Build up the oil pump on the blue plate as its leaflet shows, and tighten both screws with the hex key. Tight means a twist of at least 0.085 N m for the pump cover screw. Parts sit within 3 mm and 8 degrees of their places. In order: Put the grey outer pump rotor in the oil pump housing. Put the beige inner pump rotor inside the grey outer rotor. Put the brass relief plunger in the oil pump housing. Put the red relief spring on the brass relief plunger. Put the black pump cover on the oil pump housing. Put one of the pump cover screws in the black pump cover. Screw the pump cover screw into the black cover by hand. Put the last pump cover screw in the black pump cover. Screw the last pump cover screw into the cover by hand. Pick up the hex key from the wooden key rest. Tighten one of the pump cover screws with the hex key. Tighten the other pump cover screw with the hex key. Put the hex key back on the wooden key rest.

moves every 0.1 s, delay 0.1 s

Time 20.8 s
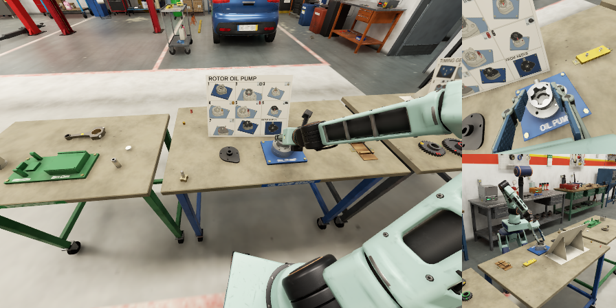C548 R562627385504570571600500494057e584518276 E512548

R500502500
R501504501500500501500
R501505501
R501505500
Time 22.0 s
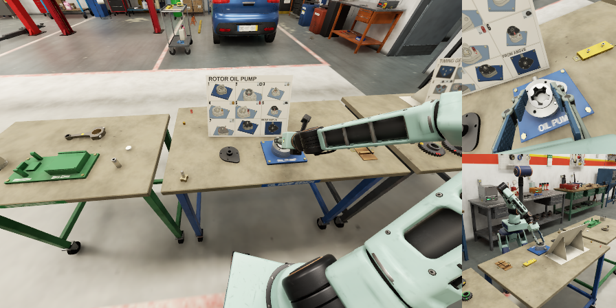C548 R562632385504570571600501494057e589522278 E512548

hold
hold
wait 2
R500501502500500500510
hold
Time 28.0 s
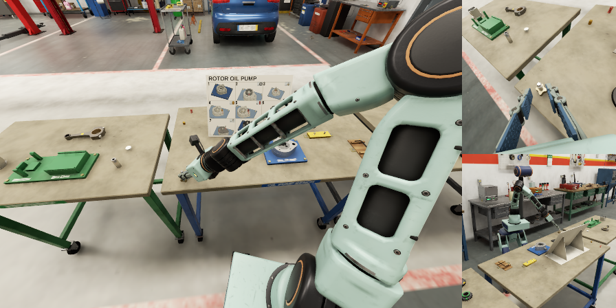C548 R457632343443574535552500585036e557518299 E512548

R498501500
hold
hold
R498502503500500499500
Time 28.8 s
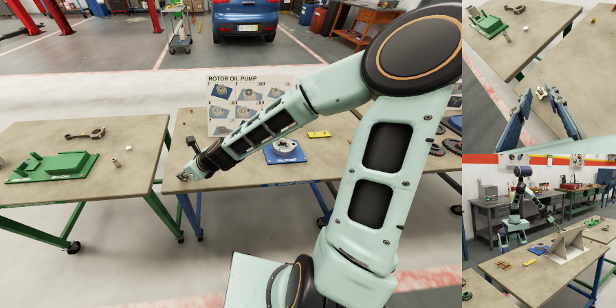C548 R454635346443574535552500585036e555520303 E512548

R493510504
R496505502
hold
hold
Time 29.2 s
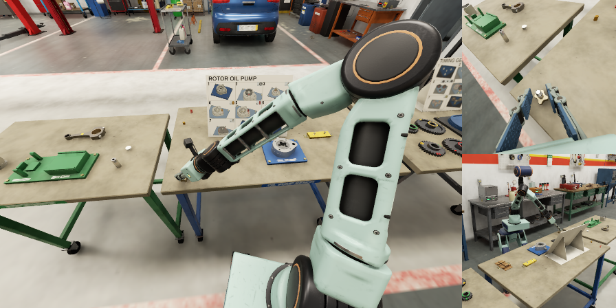C548 R452639347443575535553500585036e553525309 E512548

hold
hold
R500500500500500500471
hold
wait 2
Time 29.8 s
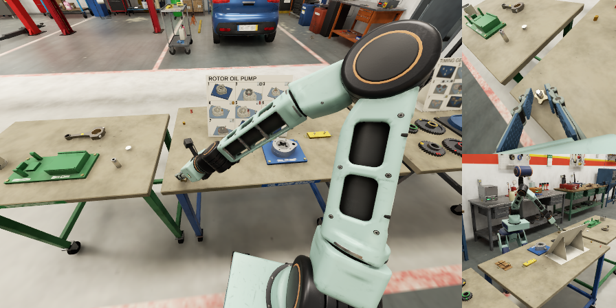C548 R452639347443575535553500585026e553525309 E512548

hold
hold
hold
hold
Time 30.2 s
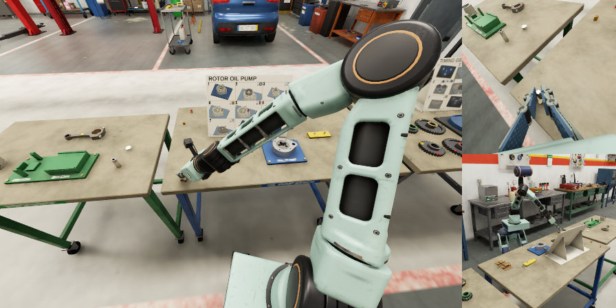C548 R452639347443575535553500585013e553525309 E512548

R502495500
R505489502
R516485505500501500500
R528484510500503500500
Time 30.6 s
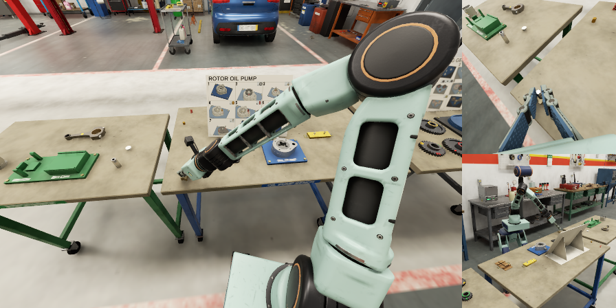C548 R453636348443575535553500585013e553523306 E512548

R538485513500508500500
R545488516500514500500
R546490517500518500500
R546491517500519500500
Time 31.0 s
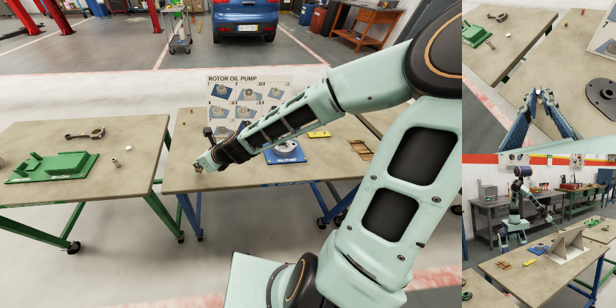C548 R473629355451574545568500573013e561515292 E512548

R547492517500519500500
R547493516500519500500
R547493517500519500500
R547494517500519499500
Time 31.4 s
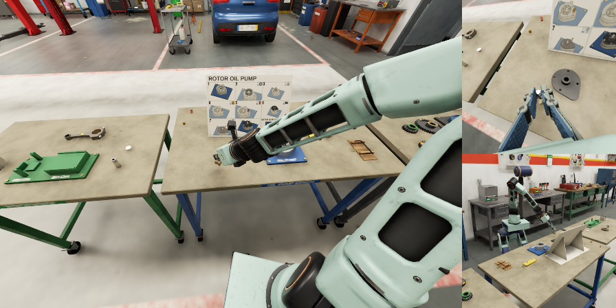C548 R491626361463574556584501554013e564512283 E512548

R546494517500519499500
R547494517500520500500
R548494517500520500500
R547494517500519500500
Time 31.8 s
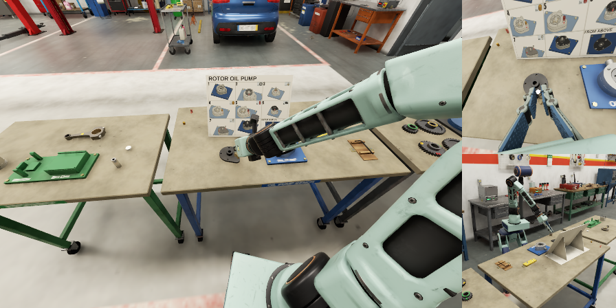C548 R512623368481574564596501528013e562508275 E512548

R546494517500519499500
R547494517500519499500
R547495516501519500500
R547496516501519500500
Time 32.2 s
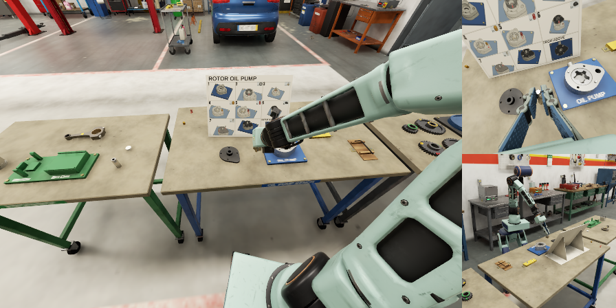C548 R535621376502574567600501496013e558506272 E512548

R548497517500519500500
R547497517500519500500
R543500515501516499500
R536503512501511499500
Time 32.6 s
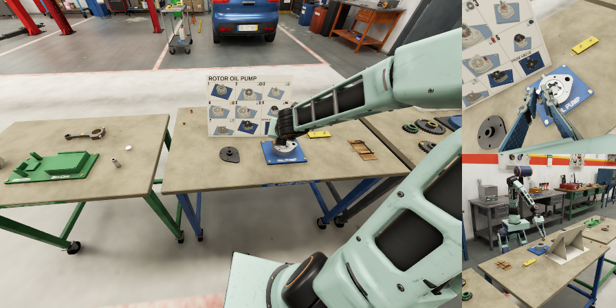C548 R555621383520575564595500470013e561508277 E512548

R525505509
R514506505500502500500
R506504502
hold
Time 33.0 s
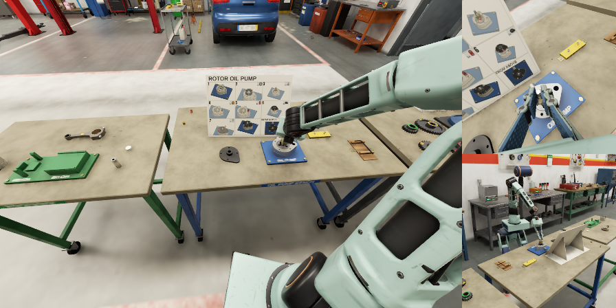C548 R562623385523574563594500465013e565510279 E512548

hold
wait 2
R500502499500499500500
R500504499499497500500
R500505499
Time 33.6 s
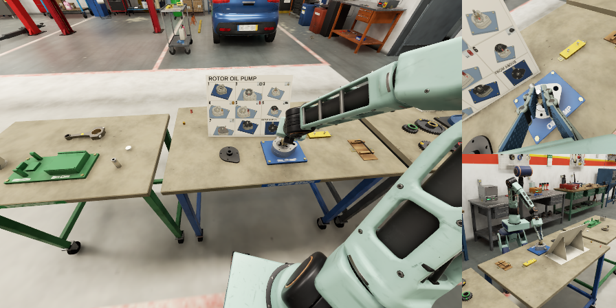C548 R562624385523574563594500466013e566511280 E512548

R500505500
R500506500500500499500
R500506500
R500505500
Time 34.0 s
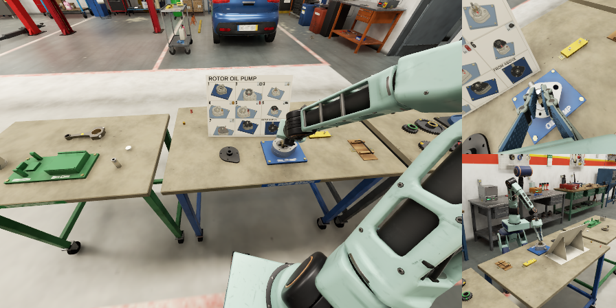C548 R563626385522575563595499468013e567512282 E512548

R500505500
R500506499
R500506499
R500505500
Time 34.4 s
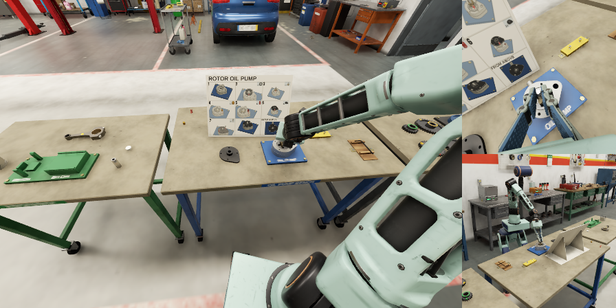C548 R562628385522575563595499468013e569513283 E512548

R500503500
hold
hold
R500500500500500500515
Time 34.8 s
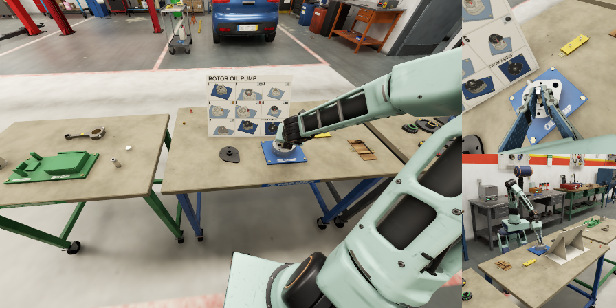C548 R563630385522575563595499468013e570514284 E512548

hold
hold
hold
hold
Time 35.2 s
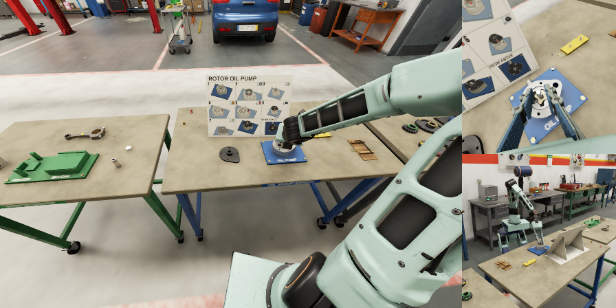C548 R563630385522575563595499468028e570514284 E512548

hold
R499496497
R496491494
R488483493
R478478495500499500504e480487484
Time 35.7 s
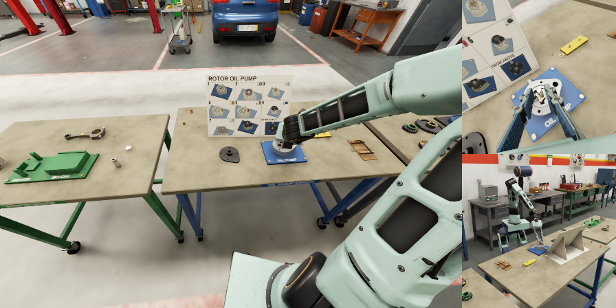C548 R561627383522575563595499468028e568512282 E512548

R464480500500497500500e482491492
R453487505500496500500e486497504
R446493509501494500500e491502512
R445497509501492500500e495506517
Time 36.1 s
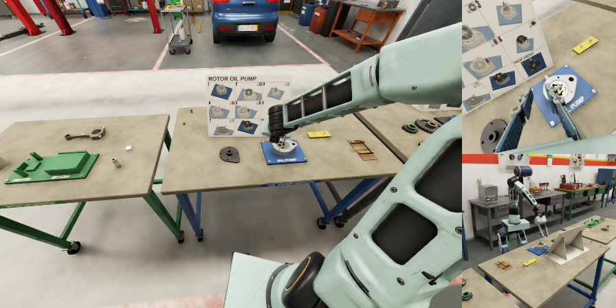C548 R542619385518574564596499473032e559509281 E512548

R446499510502491500500
R445501511502491500500
R446502512502491500500
R446502512501491501500
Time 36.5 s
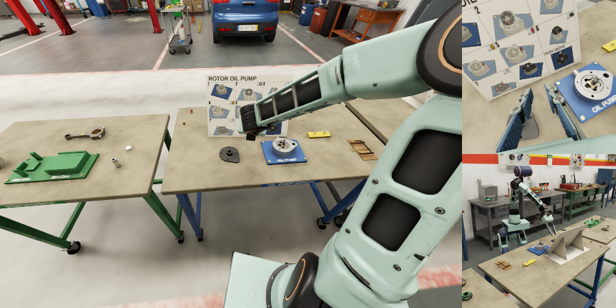C548 R521619389511573568599499485032e557512288 E512548

R447503512501491501500e493515528
R446503512502491501500e491517529
R446504514502491501500e488518529
R447504514502491501500e485519527
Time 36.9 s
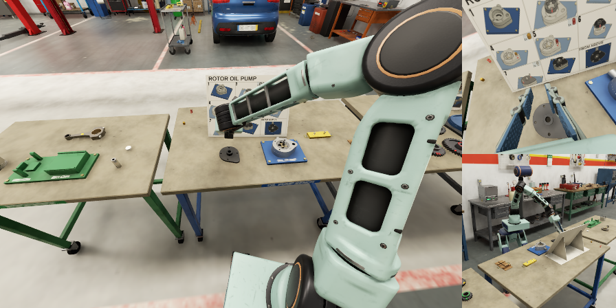C548 R495622395501572570600500499032e552520304 E512548

R447504516502490501500e483520527
R448504517502491500500e482521526
R449505519502491501500
R450506521502491501500
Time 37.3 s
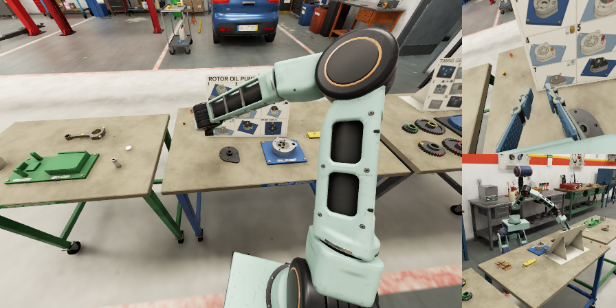C548 R474624401493571571599500511032e546527313 E512548

R451505525502490501500
R453506528502491501500
R458508533502491501500
R462509538503491502500
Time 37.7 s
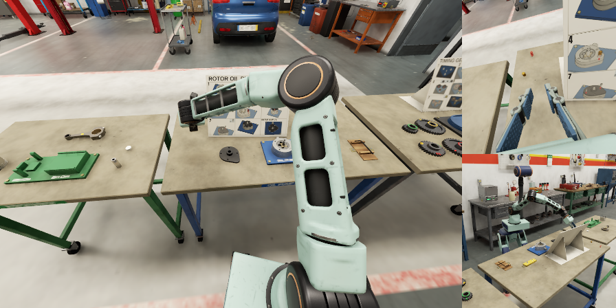C548 R453627413483569570597500524032e536538323 E512548

R467511542503491502500
R471514544503491501500
R476516539502493501500
R482516532502496502500
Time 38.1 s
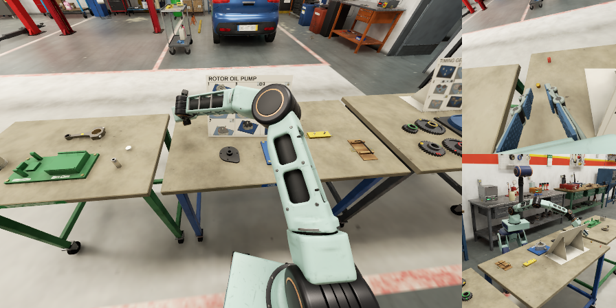C548 R439633430474568568593500536032e526555331 E512548

R489512521
R496510512
R499504506
hold
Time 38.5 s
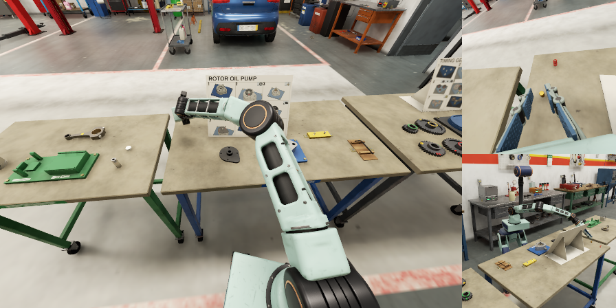C548 R435639437471567568592501538032e519567334 E512548

hold
R501500500500500500500
hold
hold
R500502502
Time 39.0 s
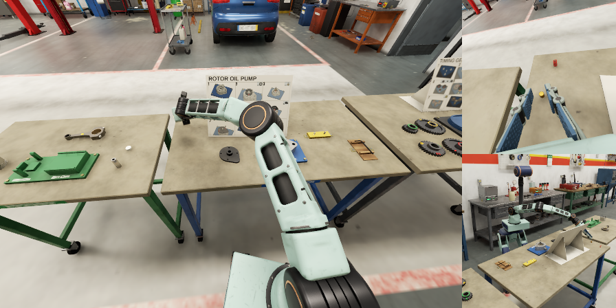C548 R435639437471567569592501538032e519567334 E512548

R499506503
R498511505
R499513506500500499500
R499512505
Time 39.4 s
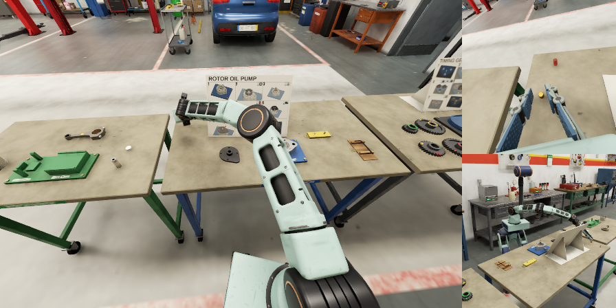C548 R434642439471567569592500538032e518570335 E512548

R499507503
R499504501
R500501501
hold
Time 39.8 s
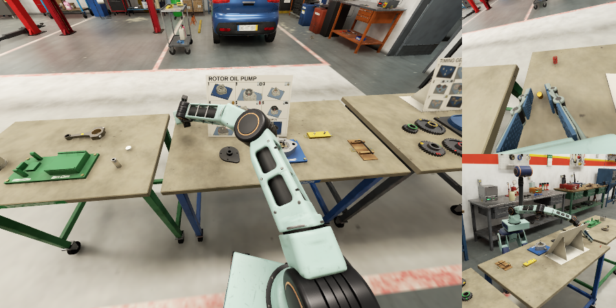C548 R434645440471567568592500539032e516573335 E512548

hold
R501500500500500500475
R500500500
hold
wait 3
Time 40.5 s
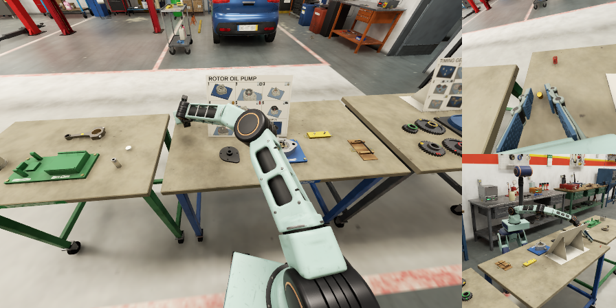C548 R434645440471567568592500539028e516573335 E512548

hold
hold
hold
hold
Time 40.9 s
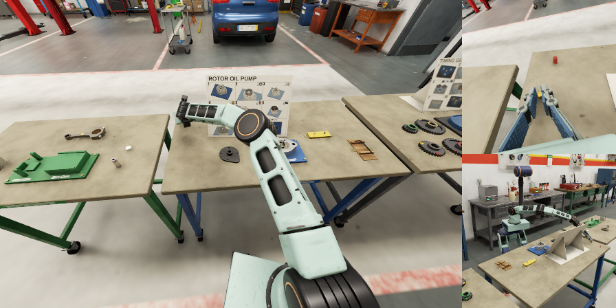C548 R434645440471567568592500539013e516573335 E512548

R501494499
R502488497
R507480490
R511477480
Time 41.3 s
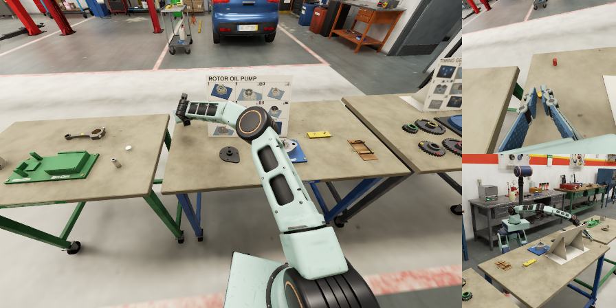C548 R435642439471567569592500539013e517571335 E512548

R518475470500501500500e529460492
R524477462499502500500
R528479458499504499500
R530481458499505499500
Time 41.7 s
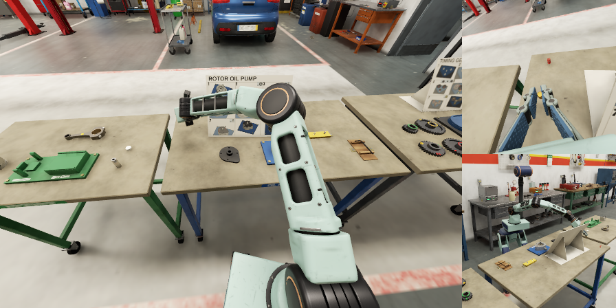C548 R443631426473566570593500536013e528555331 E512548

R534485462498505499500
R540487467498505499500
R545487472499506499500
R547488476499506500500e528472475
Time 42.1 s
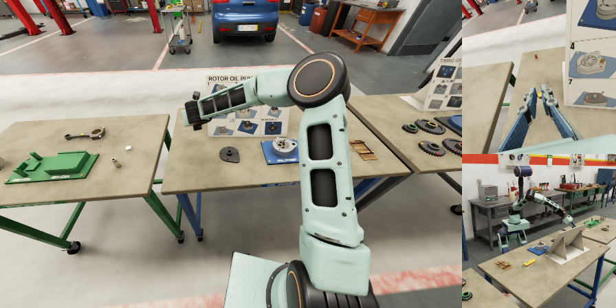C548 R462623409479566572596500528013e542533319 E512548

R550489480499506500500e528475474
R551491482499506500500
R551491484499506499500
R552491486499505499500
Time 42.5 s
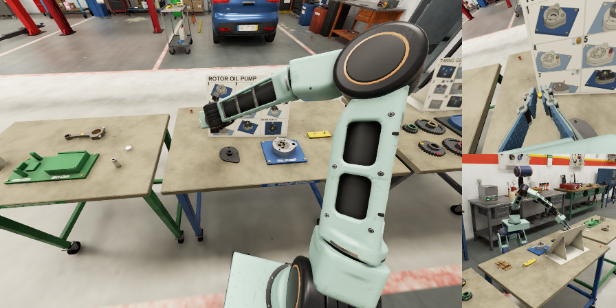C548 R480619402484566573598501521013e551525310 E512548

R553492488499505499500
R554492489500506500500
R553492490500506500500e513484467
R554493491499506499500e511485468
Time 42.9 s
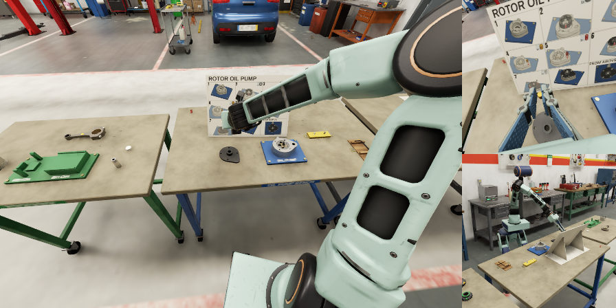C548 R503615396490566574599501513013e558516295 E512548

R554494492499506499500
R554494492500506500500
R554495492500506500500
R554496492500506500500
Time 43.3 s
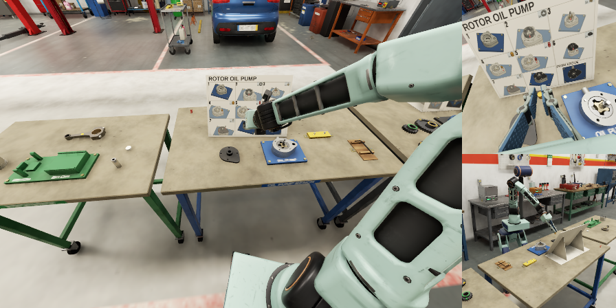C548 R527612392496567575600501504013e562510282 E512548

R553499492500505499500
R554501492500505499500
R555505492499506500500
R554508493499506500500
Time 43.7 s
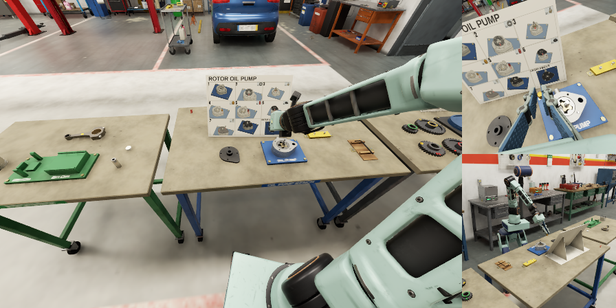C548 R550611389502567575600500497013e565508272 E512548

R551515493500506500500
R547522494500506500500
R534527496501504499500
R522530497500502499500
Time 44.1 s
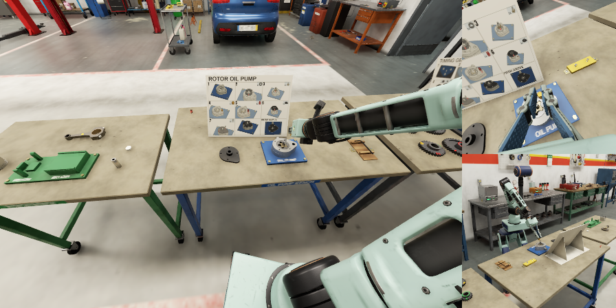C548 R572620386508567574599500488012e582515270 E512548

R511525498
R503516499500501500500
R500508500
hold
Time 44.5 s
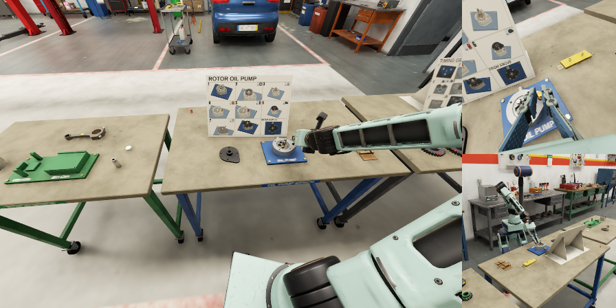C548 R575628385509567574599500487012e591521272 E512548

hold
hold
R500501500
R499503501
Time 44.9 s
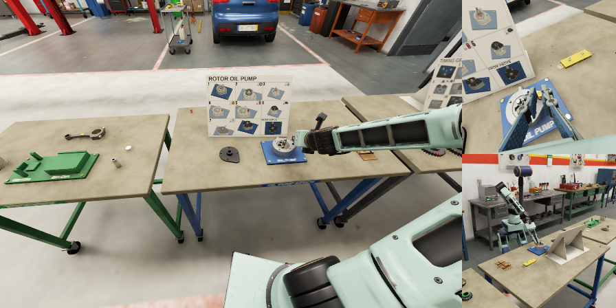C548 R575629385510567574599500487012e591522273 E512548

R499504502499500499500
R499505502
R499505500
R500506500
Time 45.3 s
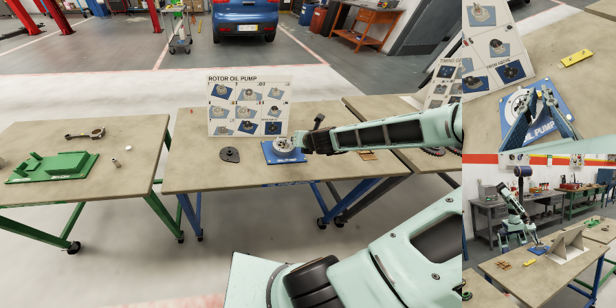C548 R575631386510567573599499487012e592523275 E512548

R500506500
R500506500
R500503500
hold
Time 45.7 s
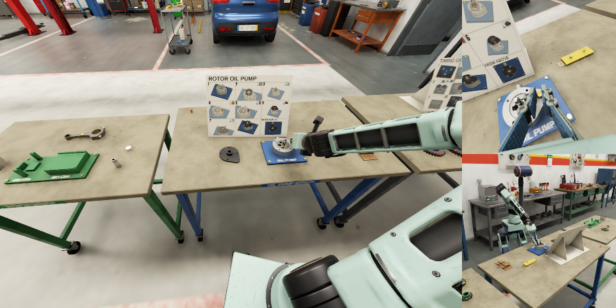C548 R574633386510567573599499487012e593525276 E512548

hold
R500500500500500500510
hold
hold
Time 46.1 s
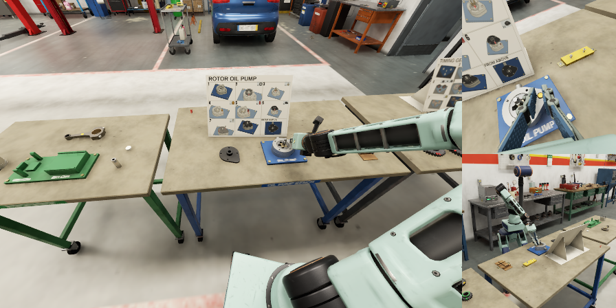C548 R574633386510567573599499487021e594525276 E512548

hold
hold
hold
R500495500
